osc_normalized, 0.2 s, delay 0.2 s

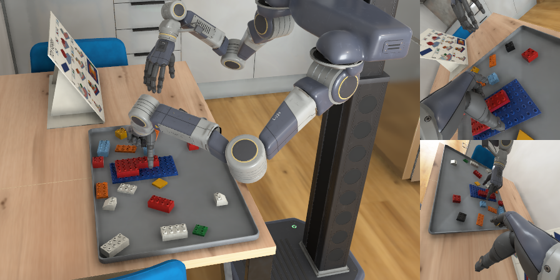R 421 -291 141, 0 0 -100, 58 82 0, 96, tips 15 -12 123, 21 106 124, 4 106 125, -13 107 122, -28 104 102. L 524 -15 52, 0 0 -100, -2 100 0, 72, tips 15 12 123, 15 -106 123, 6 -44 74, -10 -40 66, -21 -39 59. Base. Camera 664 1242 907, -21 -81 -54, -97 24 2

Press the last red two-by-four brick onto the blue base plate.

[0.000, 0.000, 0.000, 0.000, 0.000, 0.000, -1.00, 0.000, 0.000, 0.000, 0.000, 0.000, 0.000, 0.000, 0.000, 0.000, 0.000, 0.000, 0.000, 0.000, 0.000, 0.000, -0.002, 0.137, 0.011, 0.002, 0.000, 0.142, 0.08, -0.002, -0.029, -0.029, 0.004, 0.036, -0.053, 0.000, 0.000, 0.000, 0.000, 0.000, 0.000, 0.000, 0.000, 0.000, 0.000, 0.000, 0.000]
